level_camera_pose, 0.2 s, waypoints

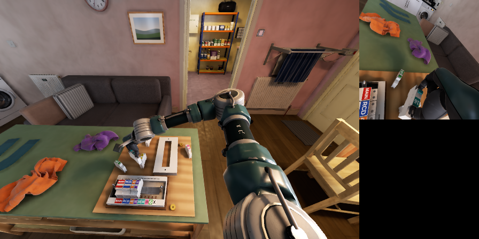R -235 505 368, -5 100 -5, -80 -1 60, 24, tips 15 19 124, 14 71 125, 7 45 63, -10 43 56, -22 41 51. Base. Camera 1495, 0 63 78, 100 0 0
R441626342495600495420499560024t500500500i500500500m500500500r500500500l500500500 B500500500

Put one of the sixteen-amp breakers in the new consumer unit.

R443626338497600493406500533008t502523495i504478493
